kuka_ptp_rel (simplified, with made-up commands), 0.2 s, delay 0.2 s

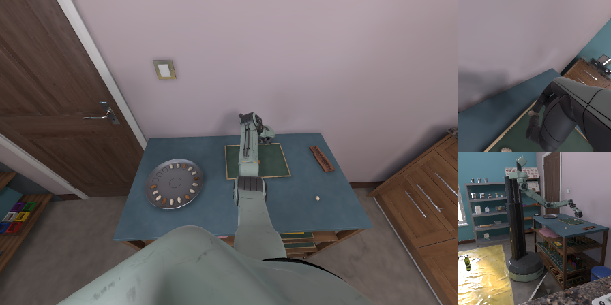R joints -50 46 53 -30 -77 65, 631 523 873, 2 10 -99, 98 -21 0, 0, tips 23 41 128, 24 68 131, 8 53 78, -13 50 70. Torso joints 625. Base. Camera 75 63 1602, 37 53 -76, 82 -58 0

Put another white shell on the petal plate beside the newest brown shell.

PTP_REL {A1 -1.47, A2 -2.29, A3 4.83, A4 0.44, A5 -2.36, A6 -2.03}
GRIP(0.0)
